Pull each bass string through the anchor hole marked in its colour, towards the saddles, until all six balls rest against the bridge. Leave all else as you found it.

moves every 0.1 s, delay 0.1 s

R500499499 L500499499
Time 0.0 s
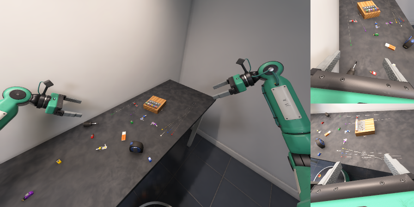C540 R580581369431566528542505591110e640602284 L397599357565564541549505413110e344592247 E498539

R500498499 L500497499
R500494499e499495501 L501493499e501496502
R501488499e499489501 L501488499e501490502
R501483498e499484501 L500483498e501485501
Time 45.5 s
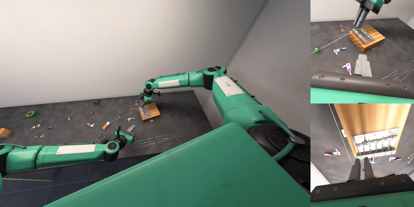C552 R472670374455588482537500407010e577586350 L464662326531547583594500465000e365598260 E478551

R504504500497500507500
R501501499498500504500
hold
R500499499
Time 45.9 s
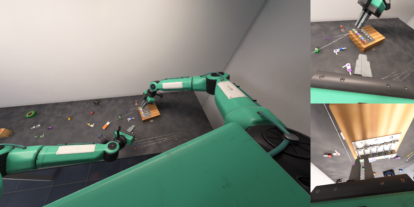C552 R473671374449584480537500407010e580589349 L464662326531547583594500465000e366598260 E478551

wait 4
R499499498
hold
hold
hold
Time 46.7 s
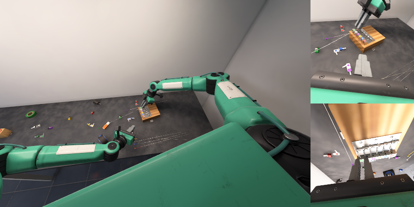C552 R473671374449584480536499407010e579589349 L464662326531547583594500465000e366598261 E478551

R501500499
R501502500
R500505500
R500506500
R500504500
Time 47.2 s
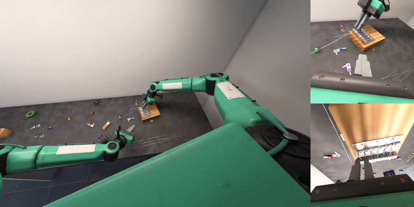C552 R473674374449584480536499407010e579591348 L464662326531547583594500465000e366598260 E478551

R500503500
hold
hold
hold
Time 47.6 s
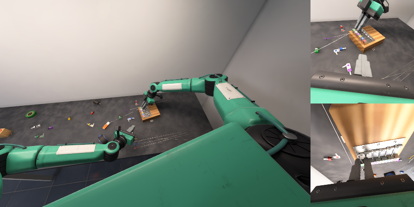C552 R473675375449584480536500407010e578591348 L464662326531547583594500465000e366598261 E478551

R500499498501500500490
hold
R501499499500500500500
hold
hold
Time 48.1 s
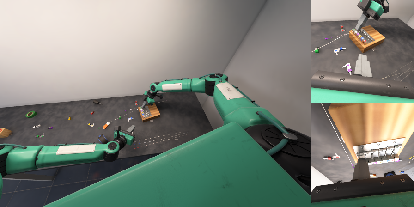C552 R473675374449584480536500407000e579591348 L464662326531547583594500465000e366598261 E478551

R501497499
R505496501
R510494503e504494501
R517495505
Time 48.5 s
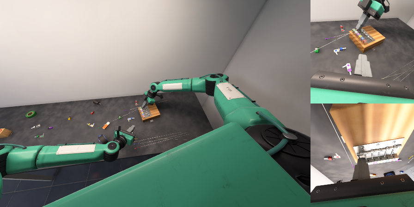C552 R475674375449584480536500407000e580590348 L464662326531547583594500465000e366598260 E478551

R524496508500500501500
R531498510499500503500
R536499513498500504500
R539501513498500504500
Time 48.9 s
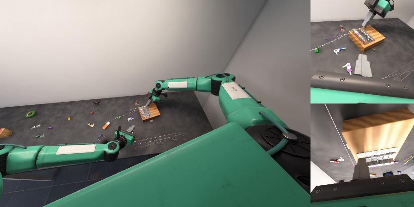C552 R486673380447582479536500407000e590591345 L464662326531547583594500465000e366598260 E478551

R538501513499500504500e520502491
R537502513499500504500
R536504513498500503500
R537507512498500503500
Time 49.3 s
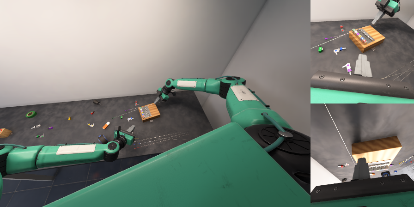C552 R503674386442578478536500407000e598592341 L464662326531547583594500465000e365598261 E478551

R537508513499500503500
R538509513499500503500e505506495
R536508512499500503500e502505497
R535508513499500503500e499507497
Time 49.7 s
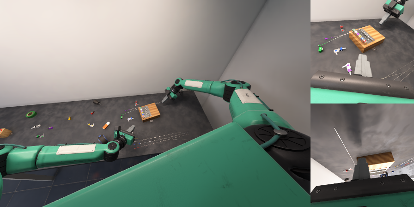C552 R520678393439575476536500407000e602595338 L464662326531547583594500465000e365598260 E478551

R535508512499500503500e497509498
R535508512499500503500e494509499
R536508512499500502500
R532507511499500502500
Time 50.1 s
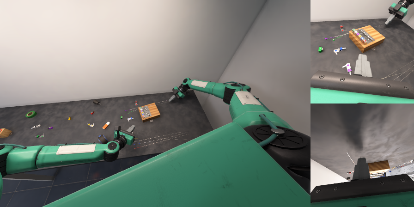C552 R536683399435572474537500407000e601598336 L464662326531547583594500465000e365598260 E478551

R527505509
R523504507
R520503506
R516502505
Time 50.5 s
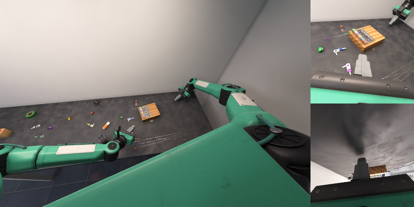C552 R547686403434570474537500407000e597601337 L464662326531547583594500465000e365598260 E478551

R511501503
R505500501
hold
hold
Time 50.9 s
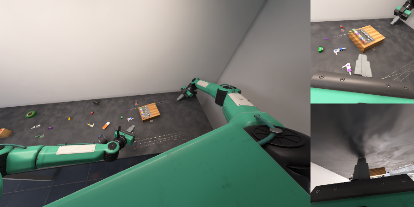C552 R552687405434571474537500407000e594602338 L464662326531547583594500465000e365598260 E478551

hold
hold
hold
R499497498
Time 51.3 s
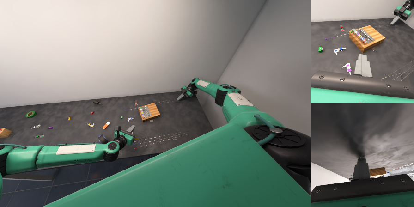C552 R552687405434571474537500407000e594602338 L464662326531547583594500465000e365598260 E478551

hold
hold
hold
hold
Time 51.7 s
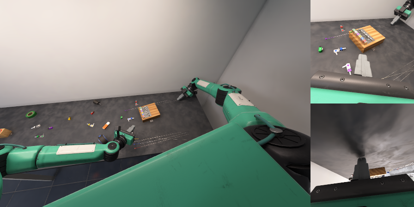C552 R552686405434571474537500407000e595602338 L464662326531547583594500465000e365598260 E478551

hold
hold
hold
hold
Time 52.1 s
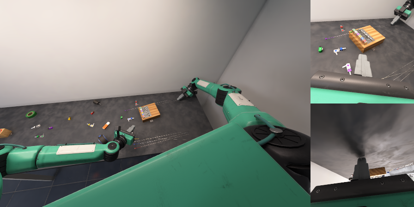C552 R552686405434571474537500407000e595602338 L464662326531547583594500465000e365598260 E478551

hold
hold
hold
hold
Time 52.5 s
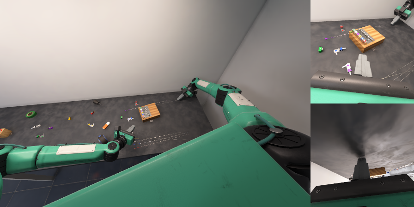C552 R552686405434571474537500407000e595602338 L464662326531547583594500465000e365598260 E478551

R501499499
R503498500
R504498500
R504498500
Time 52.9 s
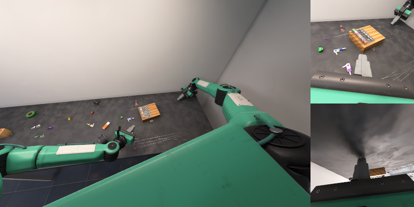C552 R553686406434571474537500407000e594602338 L464662326531547583594500465000e365598260 E478551

hold
hold
hold
R500499498500500500510
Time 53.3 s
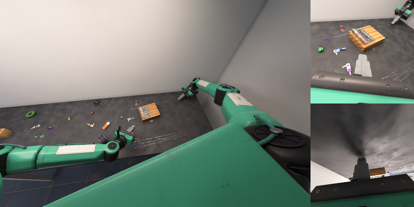C552 R554686406434571474537500407000e593602338 L464662326531547583594500465000e365598260 E478551

hold
R499498498
hold
hold
